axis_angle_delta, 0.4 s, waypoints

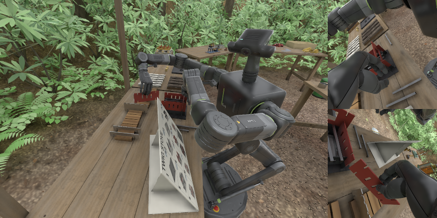R 521 -283 171, 18 13 -98, -37 93 6, 0, tips 18 42 124, 22 54 125, 5 52 125, -12 50 121, -27 50 109. L 288 -97 201, -1 -4 -100, 34 94 -4, 13, tips 15 -33 124, 23 -60 125, 6 -61 126, -10 -40 66, -22 -39 59. Base. Camera 577 595 644, -16 -81 -56, -98 18 4

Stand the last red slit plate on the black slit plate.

right position: -6.8 -1.7 1.9; rotation: -0.01 0.02 1.00 28.4; gripper: 0.0; thumb: -0.1 3.3 -1.8; index: -0.2 -1.8 -0.8; middle: -0.1 -0.9 -0.5; ring: 0.0 -0.3 -0.1; little: 0.0 0.1 0.0
left position: 0.0 0.0 0.0; gripper: 1.2; thumb: 0.0 0.0 0.0; index: 0.0 0.0 0.0; middle: 0.0 0.0 0.0; ring: 0.0 0.0 0.0; little: 0.1 0.0 -0.1
base: 0.0 0.0 0.0
